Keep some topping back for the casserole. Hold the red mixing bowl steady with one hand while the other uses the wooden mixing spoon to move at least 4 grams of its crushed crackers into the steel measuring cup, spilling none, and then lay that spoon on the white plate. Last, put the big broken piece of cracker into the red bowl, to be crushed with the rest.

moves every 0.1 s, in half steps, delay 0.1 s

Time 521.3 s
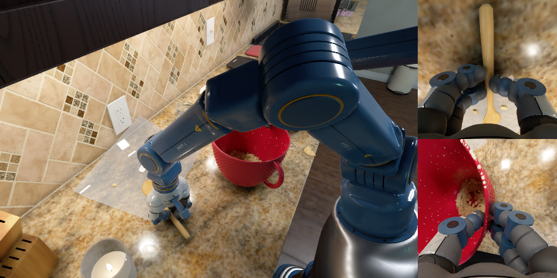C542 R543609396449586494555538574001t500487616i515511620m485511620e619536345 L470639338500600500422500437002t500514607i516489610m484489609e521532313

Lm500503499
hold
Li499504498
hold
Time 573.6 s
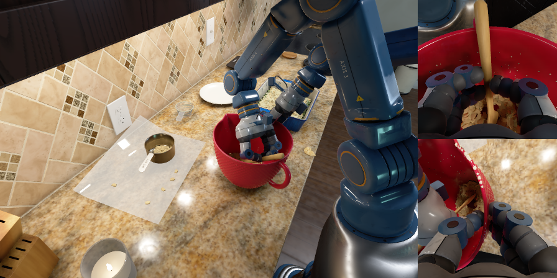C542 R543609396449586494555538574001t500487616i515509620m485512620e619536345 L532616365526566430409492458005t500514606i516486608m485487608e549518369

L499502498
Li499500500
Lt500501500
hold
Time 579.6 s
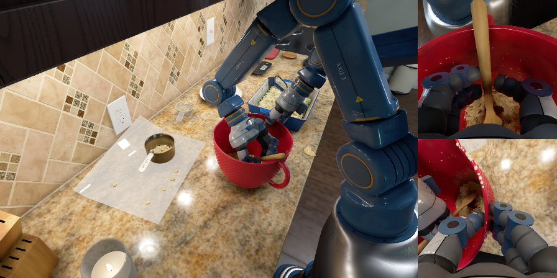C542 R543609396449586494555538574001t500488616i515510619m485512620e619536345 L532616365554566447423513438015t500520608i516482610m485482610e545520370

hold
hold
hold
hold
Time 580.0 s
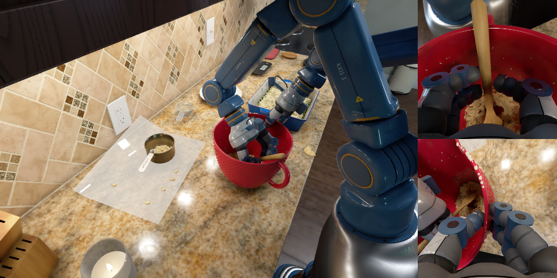C542 R543609396449586494555538574001t500488616i515510619m485512620e619536345 L532616365554566447423513438015t500520608i516482610m485482610e545520370

L502500499498498501500t500501500i500498500m500499500
L504500499498494501500
L504500499502488496500t500501500
L502498499507482489500
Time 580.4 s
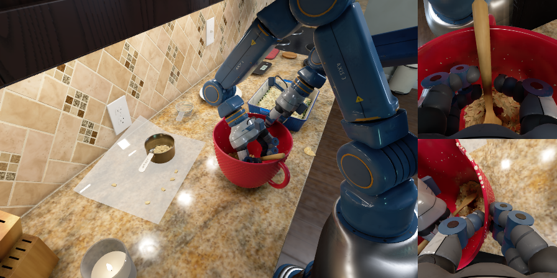C542 R543609396449586494555538574001t500488616i515510619m485512620e619536345 L532616365554566448424513437017t500520608i516481610m485481610e545520370

L499498498510480487500
L500498497510482487500
L502498499505490491500
hold
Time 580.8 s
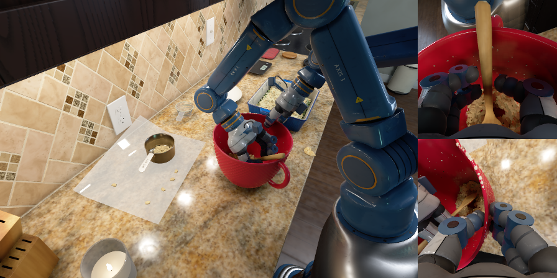C542 R543609396449586494555538574001t500488616i515510619m485512620e619536345 L532616364566563460435523428018t500521608i516480610m485481610e542521370

hold
hold
hold
hold
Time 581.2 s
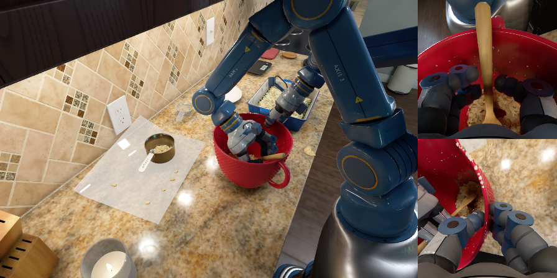C542 R543609396449586494555538574001t500488616i515510619m485512620e619536345 L532616364568563461436524427018t500521608i516480610m485481610e542522370

hold
hold
hold
hold
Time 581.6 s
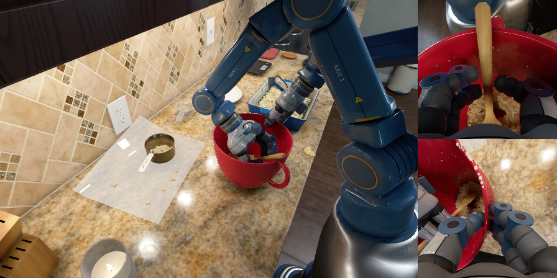C542 R543609396449586494555538574001t500488616i515510619m485512620e619536345 L532616364568563461436524427018t500521608i516480610m485481610e542522370

L500500500504494495500t500496500i500505500m500504500
L500500497505488491500t500498499i500502499m500502499
Lt500495497i500504497m500504497
L500500500t500498500i500502500m500501500
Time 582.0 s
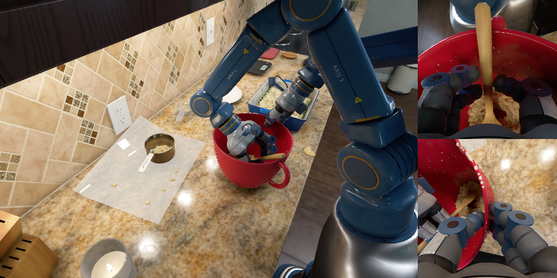C542 R543609396449586494555538574001t500488616i515510619m485512620e619536345 L532616364571561466440528425014t500519608i516482610m485483610e540523370

L501500502t500497499i500503499m500503499
Lt500495497i500505498m500505498
Lt500494496i500506497m500506497
Lt500495496i500504497m500504497
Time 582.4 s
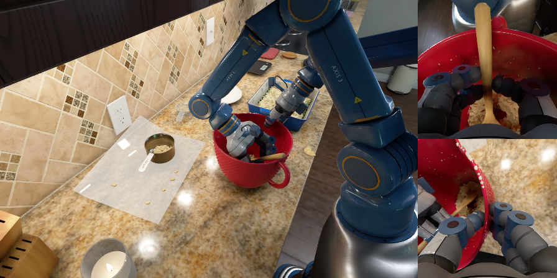C542 R543609396449586494555538574001t500488616i515510619m485512620e619536345 L532616364572561466441529425010t500517607i516484609m485485609e540523370

Lt500496498i500504498m500504498
hold
hold
Lt500497498i500503498m500503498
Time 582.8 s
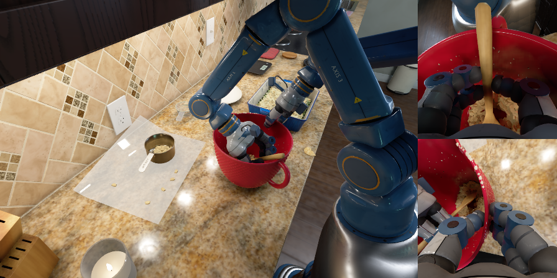C542 R543609396449586494555538574001t500488616i515510619m485512620e619536345 L532616364572561466441529425009t500516607i516485608m485485608e540523370

hold
hold
Li500502499m500502499
hold
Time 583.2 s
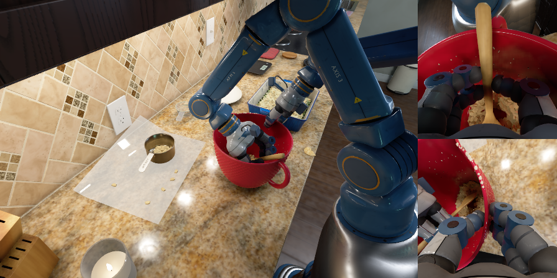C542 R543609396449586494555538574001t500488616i515510619m485512620e619536345 L532616364572561466441529425009t500516607i516485608m485485608e540523370

hold
hold
hold
hold
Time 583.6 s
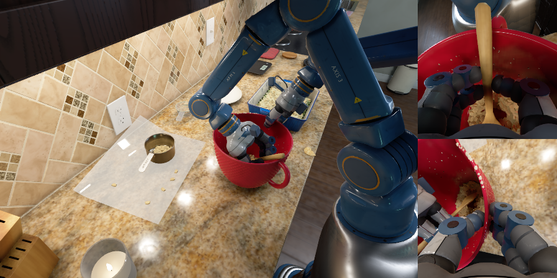C542 R543609396449586494555538574001t500488616i515510619m485512620e619536345 L532616364572561466441529425009t500516607i516485609m485485609e540523370

hold
hold
hold
hold
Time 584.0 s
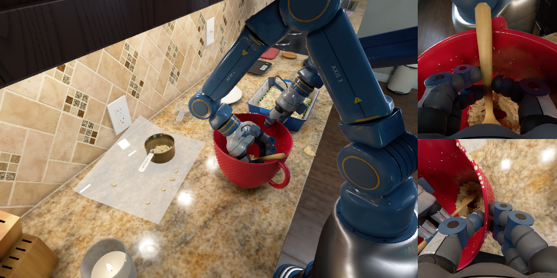C542 R543609396449586494555538574001t500488616i515510619m485512620e619536345 L532616364572561466441529425009t500516607i516485609m485485609e540523370

Lt500498499
hold
hold
hold
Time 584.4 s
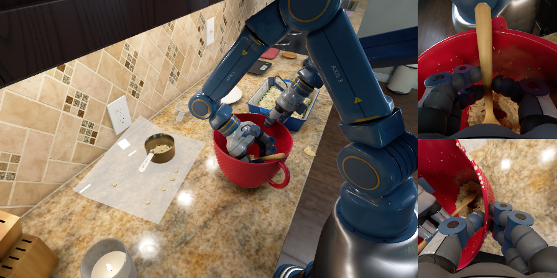C542 R543609396449586494555538574001t500488616i515510619m485512620e619536345 L532616364572561466441529425009t500517607i516485609m485485609e540523370

hold
hold
hold
hold
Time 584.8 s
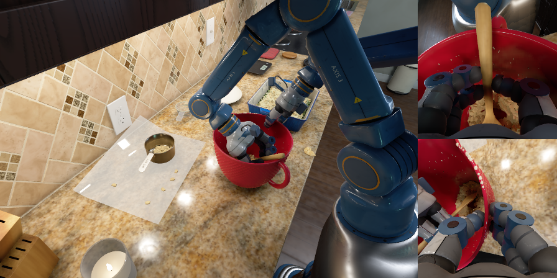C542 R543609396449586494555538574001t500488616i515510619m485512620e619536345 L532616364572561466441529425009t500517607i516485609m485485609e540523370

hold
hold
hold
hold
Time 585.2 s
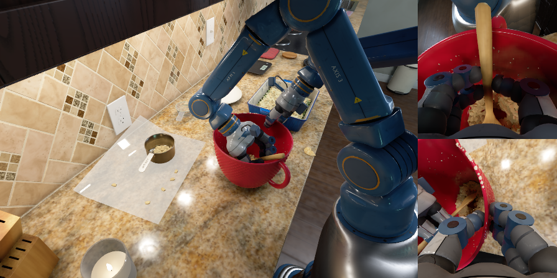C542 R543609396449586494555538574001t500488616i515510619m485512620e619536345 L532616364572561466441529425009t500517607i516485609m485485609e540523370

hold
hold
Lt500496497i500503498m500503498
Lt500495497i500504498m500504498
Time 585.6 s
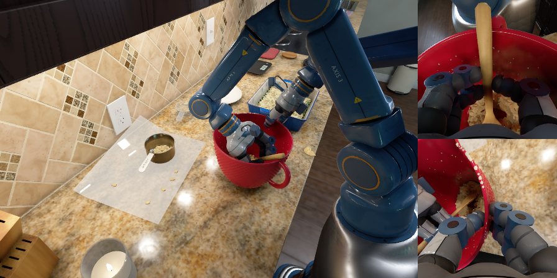C542 R543609396449586494555538574001t500488616i515510619m485512620e619536345 L532616364572561466441529425009t500517607i516485609m485485609e540523370

L503494500497500502500
L506482501492504506500t500495497i500505497
L511470501484506505500
L516468501474508502500
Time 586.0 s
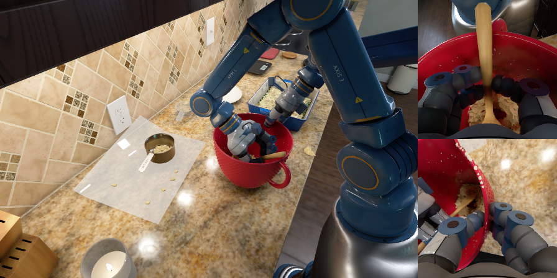C542 R543609396449586494555538574001t500488616i515510619m485512620e619536345 L533615364570561464439525425009t500516607i516485609m485485609e542521369

L517470499467510500500
L516472501466510499500
L514476499470508498500
L512482499479506499500
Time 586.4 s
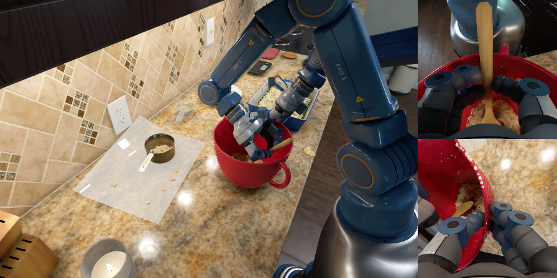C542 R543609396449586494555538574001t500488616i515510619m485512620e619536345 L536608364567552447434508425008t500516607i516485608m485485609e544521370

L508490501486504498500
L503496500
hold
hold
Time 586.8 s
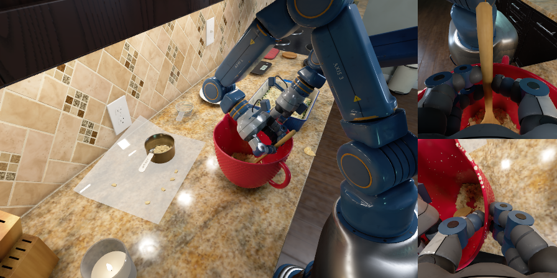C542 R543609396449586494555538574001t500488616i515510619m485512620e619536345 L538605364565544439432500427008t500516607i516485608m485485609e545521372

L503516498500502503500
L506532495499506506500
L505532496
L502522499
